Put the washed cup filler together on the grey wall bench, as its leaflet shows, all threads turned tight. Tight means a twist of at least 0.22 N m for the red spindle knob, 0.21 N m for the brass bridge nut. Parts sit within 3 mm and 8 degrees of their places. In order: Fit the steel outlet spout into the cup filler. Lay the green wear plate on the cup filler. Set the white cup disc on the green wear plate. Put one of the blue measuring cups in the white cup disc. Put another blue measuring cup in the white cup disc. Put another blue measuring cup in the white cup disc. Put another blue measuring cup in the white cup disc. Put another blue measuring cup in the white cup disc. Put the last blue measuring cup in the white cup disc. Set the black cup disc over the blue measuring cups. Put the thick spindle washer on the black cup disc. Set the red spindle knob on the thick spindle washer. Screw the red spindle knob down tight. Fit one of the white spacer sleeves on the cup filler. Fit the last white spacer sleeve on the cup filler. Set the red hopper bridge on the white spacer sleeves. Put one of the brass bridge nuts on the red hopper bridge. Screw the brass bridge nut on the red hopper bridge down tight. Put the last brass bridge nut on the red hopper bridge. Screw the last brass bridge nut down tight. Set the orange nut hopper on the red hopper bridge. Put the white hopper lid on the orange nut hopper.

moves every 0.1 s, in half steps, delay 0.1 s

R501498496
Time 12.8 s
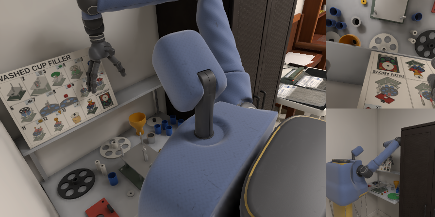C532 R428599482500600500437500423152t500408677i515590678m485590678e537513498

R501498496 B495501506
B484502521
B471503538
B464503548
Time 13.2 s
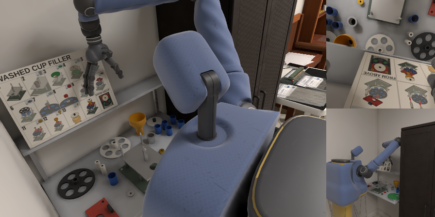C532 R424599472500600500441500419152t500408677i515590678m485590678e532513493

B465503546
B473503535
B486502518
hold
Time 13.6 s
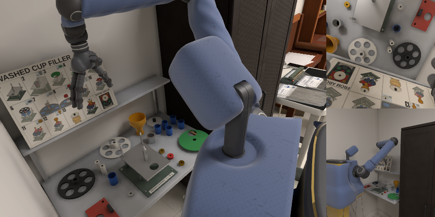C532 R420598451500600501450501413152t500408677i515590678m485590678e524513485

hold
hold
hold
hold
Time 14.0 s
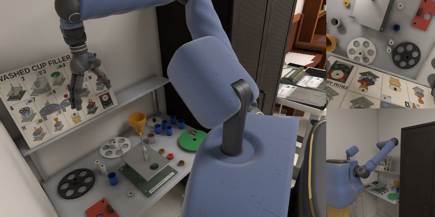C532 R419599452500600500450500413152t500408677i515590678m485590678e524513485

hold
hold
hold
hold
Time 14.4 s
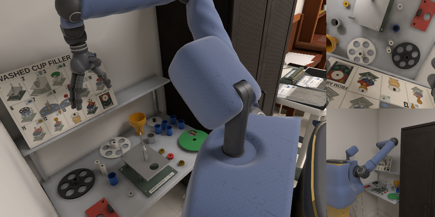C532 R419599452500600500450500413152t500408677i515590678m485590678e524513485

hold
hold
R505494496
R508492496
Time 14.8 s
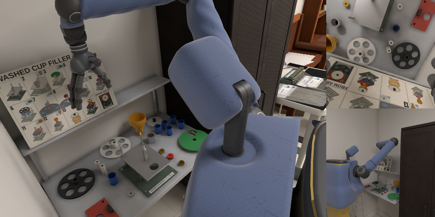C532 R420598452500600500450500413152t500408677i515590678m485590678e525513485

R511488496
R514486495e515490494
R518482493502500501500e520484490
R523478492e523484489
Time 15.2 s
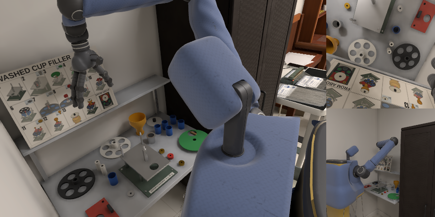C532 R422596451500600501450500413152t500408677i515590678m485590678e528510484

R526478492503500500500e526484489
R528478493e530482487
R530474493e532480487
R536472492e538478486
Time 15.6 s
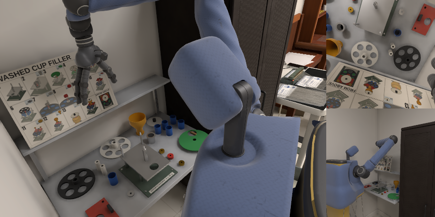C532 R429591450500600502450501413152t500408677i515590678m485590678e535506480

R540472490503500500500e542478484
R542472491e544478481
R544470491e548478479
R546470489e551478478
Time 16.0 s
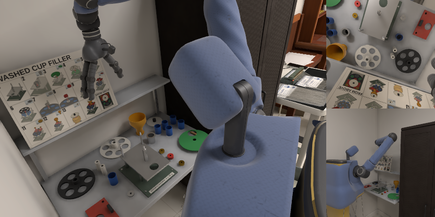C532 R438586449500600503450502413152t500408677i515590678m485590678e546500475

R548472489e551480478
R551472488501500498500e553480475
R554472488e556482474
R554472488501502498500e557484473
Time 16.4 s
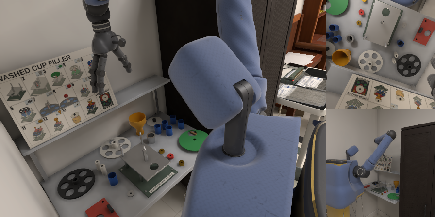C532 R449580447500600503450503413152t500408677i515590678m485590678e558496470

R555476486e559484474
R555478486500502500500e560486472
R555478486e560490472
R555480486e557492473
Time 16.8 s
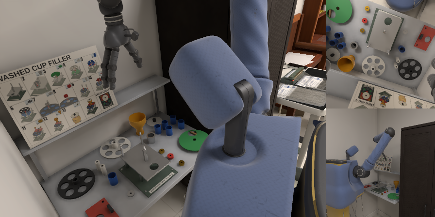C532 R461575445499600504449503414152t500408677i515590678m485590678e572492463

R554482485500502497500e555492473
R551482485e555494473
R551486485498502499500e556498474
R548488486e555500476
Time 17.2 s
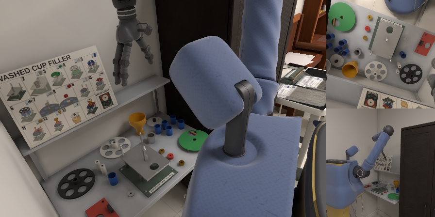C532 R473572443500600503448502415152t500408677i515590678m485590678e585491457

R548490486e551502478
R544490485498502499500e547504480
R540492487e544504481
R537494487e543504482
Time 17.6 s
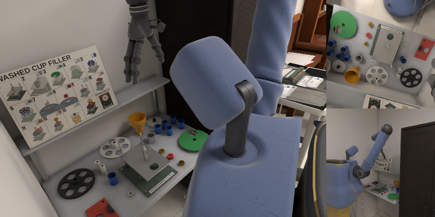C532 R482570441500600502447501415152t500408677i515590678m485590678e595492452

R534494488498502499500e539504484
R531494488e535506486
R528496489e531508488
R523496489e527506490
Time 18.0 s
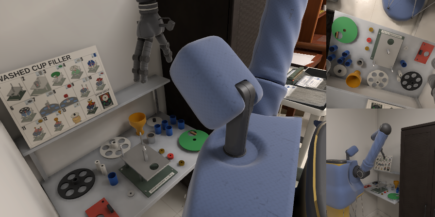C532 R489570439500600501446501416152t500408677i515590678m485590678e603492449

R517496490500500500500e523504492
R513496492e518504496
R509498494498500499500e514506498
R505498496
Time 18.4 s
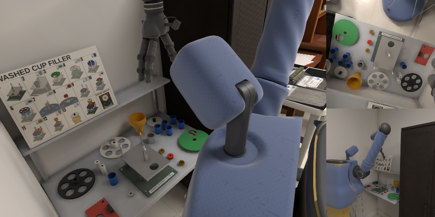C532 R492570438500600500446500416152t500408677i515590678m485590678e606493447

R502498497
hold
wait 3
R502496494
R502496491
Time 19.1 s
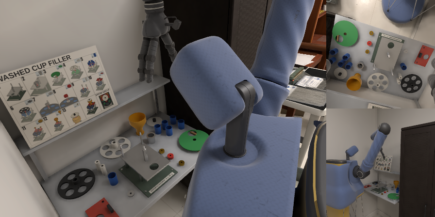C532 R493569438500600500446500416152t500408677i515590678m485590678e606493446

hold
hold
hold
B500500498
B500500491
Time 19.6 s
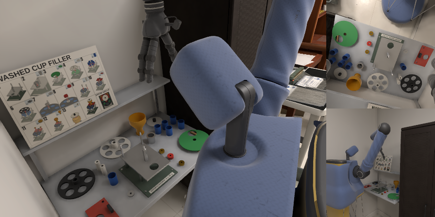C532 R493569437500600500446500416152t500408677i515590678m485590678e606493446

B500500480
B500500469
B500500459
B500500449
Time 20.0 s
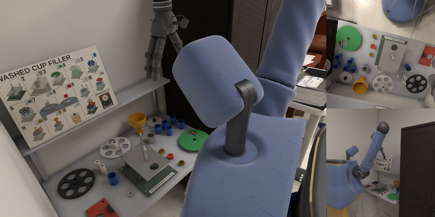C532 R503569441501600500439500421152t500408677i515590678m485590678e617493440

B500500441
B500500435
B500500429
B500500425
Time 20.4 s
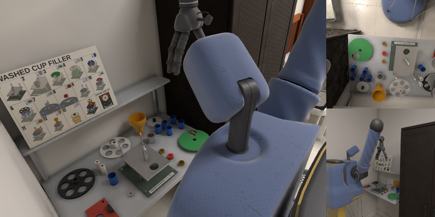C532 R526569447500600500424500435152t500408677i515590678m485590678e637493423

B500500423
B500500423
B500500424
B500500427
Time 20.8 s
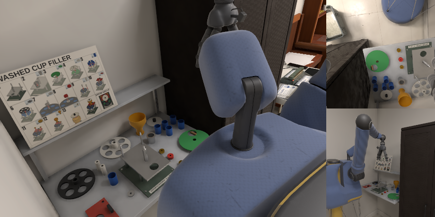C532 R554569447500600500411500454152t500408677i515590678m485590678e657493397

B500500432
B500500438
B500500445
B500500455
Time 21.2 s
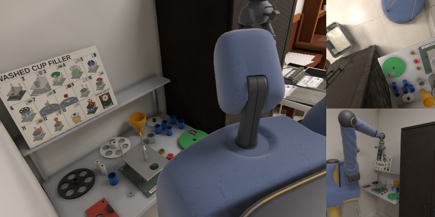C532 R577569442500600500404500472152t500408677i515590678m485590678e668493374

B500500465
B500500475
B500500486
hold
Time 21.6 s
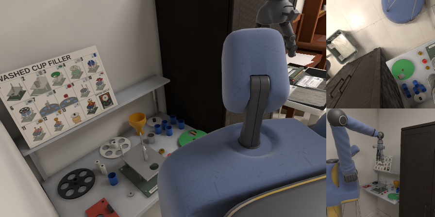C532 R586569439500600500402500480152t500408677i515590678m485590678e671493363

hold
hold
hold
hold
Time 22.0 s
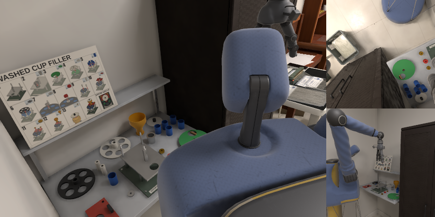C532 R586569439500600500402500480152t500408677i515590678m485590678e671493363

R498498496
R498504496
R498512496e506518499
R497518498e502526497
R497524498e502532497
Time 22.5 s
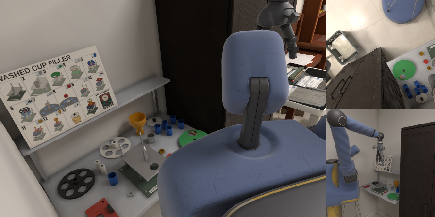C532 R586572439500600500402500480152t500408677i515590678m485590678e671496364

R498530496e504536498
R498538496e506544499
R500542497e507548500
R500548497e509550504
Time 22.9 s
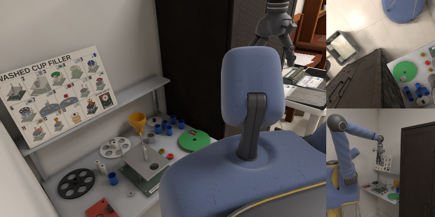C532 R586581439500600500402500480152t500408677i515590678m485590678e672504364

R497548498e511550506
R497544498e508546503
R498540496e506544499
R498538496e506544499
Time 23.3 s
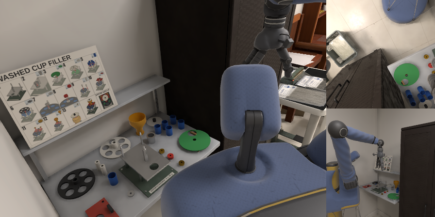C532 R586591439500600500402500480152t500408677i515590678m485590678e672514364

R498538496e506546499
R498538496e506546499
R497538498e504544498
R497538498e506544499
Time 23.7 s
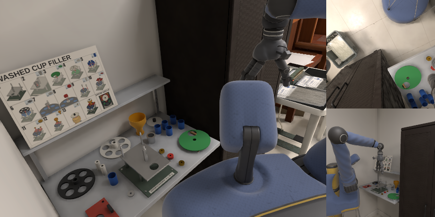C532 R586601439500600500402500480152t500408677i515590678m485590678e672523364

R498536496e506544499
R500540497e507544500
R498536499e504542498
R497538498e504544501
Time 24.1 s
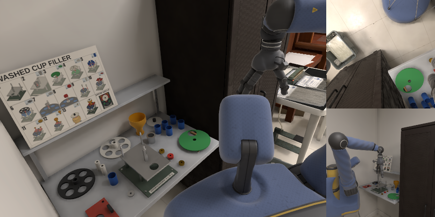C532 R586609439500600500402500480152t500408677i515590678m485590678e672532364

R498536496e506544499
R498536496e504544498
R498540496e506544499
R498540496e504544501
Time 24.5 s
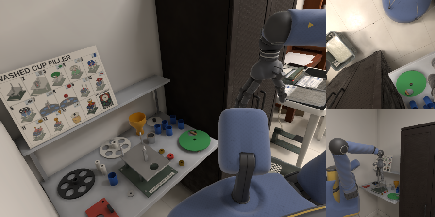C532 R586618439500600500402500480152t500408677i515590678m485590678e672541364

R498536499e506542499
R498534499e504542498
R498538496e506544499
R498538496e506544499
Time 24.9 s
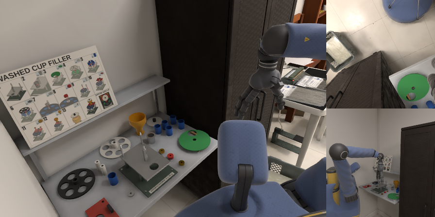C532 R586627439500600500402500480152t500408677i515590678m485590678e672550364

R498538499e504544501
R498538499e504544501
R498540496e506546499
R498538496e504544498
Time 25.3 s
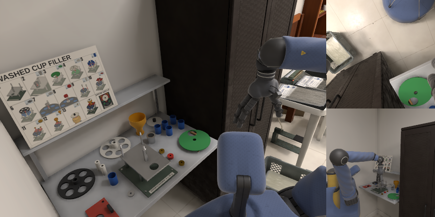C532 R586636439500600500402500480152t500408677i515590678m485590678e672559364

R500536497e504544498
R498538499e504544501
R497542498e506544502
R497540498e504544501
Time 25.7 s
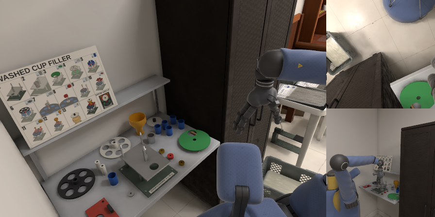C532 R586646439500600500402500480152t500408677i515590678m485590678e672568364

R500538497e506544499
R500536497e504544498
R498534496e502544497
R497532498e499542494
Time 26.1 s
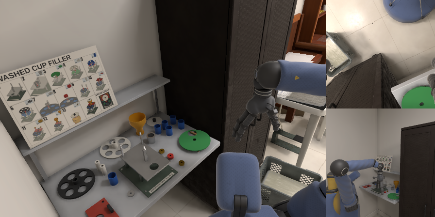C532 R586654439500600500402500480152t500408677i515590678m485590678e672577364

R498526499e498536493
R500520497e501528496
R498514496e504520501
hold
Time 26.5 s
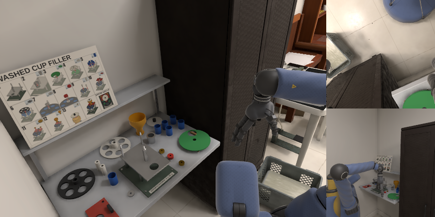C532 R586659438500600500402500480152t500408677i515590678m485590678e671583363

R498500499
hold
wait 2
R497500498
R494500501500498503500
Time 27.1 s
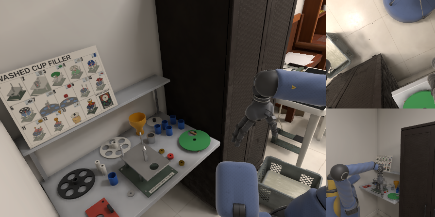C532 R586659439500600500402500480152t500408677i515590678m485590678e671583364

R490500503499496504500e510508503
R487502508498496506500e509506502
R481502509498494509500e512510507
R477502511499492512500e520514510
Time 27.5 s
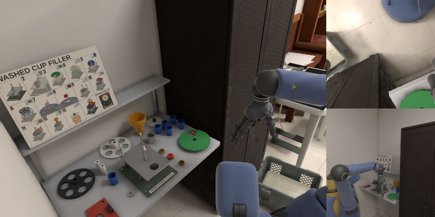C532 R583660440497600499403497477152t500408677i515590678m485590678e672584365

R475502514498490513500e522516511
R472502514498490516500e525518513
R468502513497488518500e528522516
R466498512497486520500e530524517
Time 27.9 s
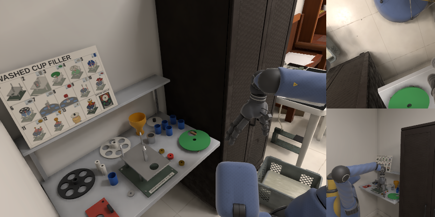C532 R578661444487599496406486470152t500408677i515590678m485590678e676586368

R463496513497486520500e531526515
R462494511496486522500e532526517
R460492510497486525500e536528519
R462490507495484526500e537532520
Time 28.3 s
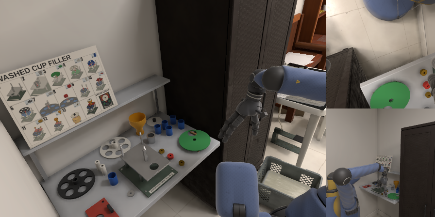C532 R569660447473596490412472461152t500408677i515590678m485590678e680590371

R465488507495484526500e537534520
R466484505495484526500e536534522
R469478502497484528500e538536523
R471478499497484528500e537536520
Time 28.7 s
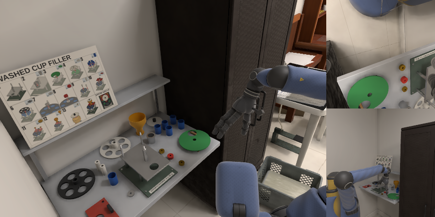C532 R561658448458589483425455452152t500408677i515590678m485590678e686595376

R475476497497484528500e535538521
R481474496495484526500e535536521
R486472495495484526500e535536521
R490472493497486525500e533536519
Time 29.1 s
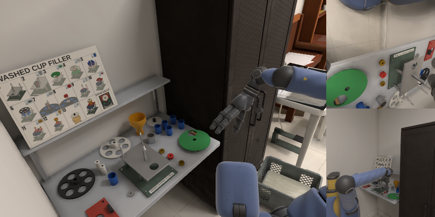C532 R556652448444579474441441445152t500408677i515590678m485590678e691600380

R493474492498486523500e530536520
R498474493498486523500e527534517
R502474491496486522500e525532516
R504476491499488519500e525532516
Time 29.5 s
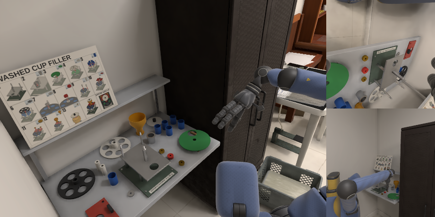C532 R555647447435568466458431441152t500408677i515590678m485590678e695606383

R504480491498490516500e522530517
R507482490498490516500e519526514
R508484493499490514500e518524513
R508486493499492512500e516522512
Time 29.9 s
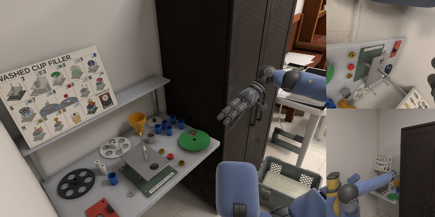C532 R557642445430559461472426438152t500408677i515590678m485590678e699610386

R506488495498494509500e513520510
R504490495500496507500e511516508
R504492495499496504500e510514507
hold
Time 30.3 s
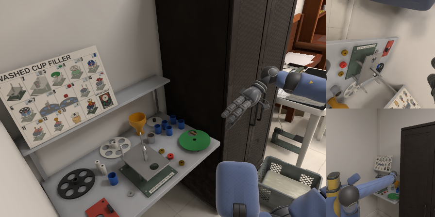C532 R558640444428555457479425438152t500408677i515590678m485590678e700612387

hold
hold
hold
R494498495500502500500
R486496492499508502500
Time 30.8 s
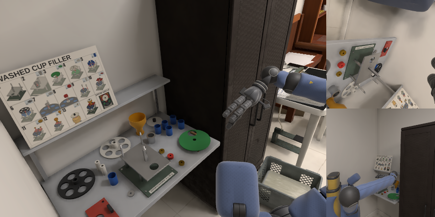C532 R559640444428554457480424438152t500408677i515590678m485590678e700613387

R478496486497514500500
R472498484496520499500e511504468
R468500483497524498500e513506462
R468504486498528499500e512504454
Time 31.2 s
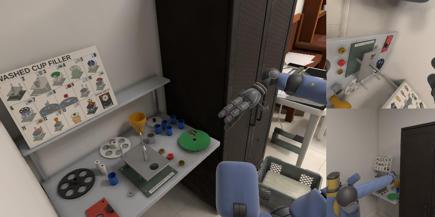C532 R553640442423553464473423443152t500408677i515590678m485590678e701612381

R468508486498532499500e512504447
R470510490501534498500e512506447
R476514495501534498500e514508448
R484516498503532500500e513510450
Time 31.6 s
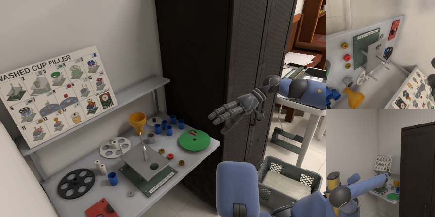C532 R547642441418554483459423452152t500408677i515590678m485590678e702612371

R490516500504528498500e513510452
R494514501504524498500e510510460
R496510502504520498500e509510467
R497506500503512500500e508508479
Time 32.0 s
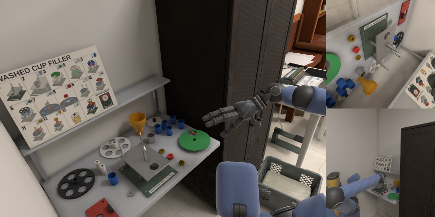C532 R545646442416555500450424459152t500408677i515590678m485590678e703613363

R498500499503506500500
hold
hold
hold
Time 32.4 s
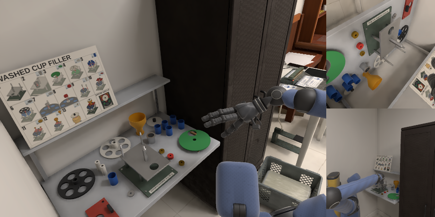C532 R545647442417555504448424460152t500408677i515590678m485590678e703612361

R500500497
R502502501500498497500
R506506505501498496500e506508509
R510512510503496492500e506508512
R515518514503494490500e504506515
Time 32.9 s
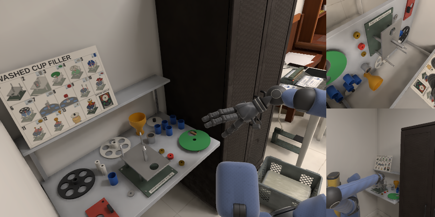C532 R547648443418557503447426459152t500408677i515590678m485590678e703612363

R520524517502492487500e500502517
R526528519504490485500e499500519
R532530521503488482500e498500523
R536532522500486480500e495498526
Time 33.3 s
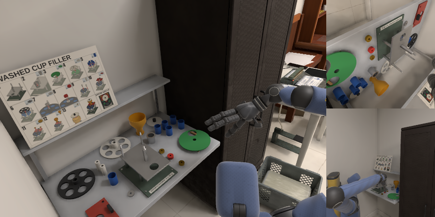C532 R552655448424565499443432454152t500408677i515590678m485590678e703612367

R540536520498482479500e493496530
R544534518498480479500e493496532
R548532516497478480500e494496535
R550530513493474482500e490494537
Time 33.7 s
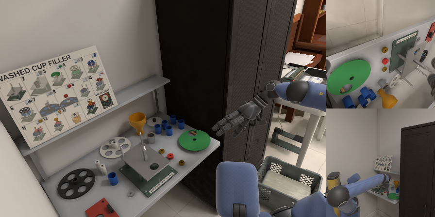C532 R562663452435575488441440446152t500408677i515590678m485590678e701611375

R552528507489472484500e489494539
R553522502487472488500e489496542
R553514499484470491500e488496543
R548508496481470496500e484494545
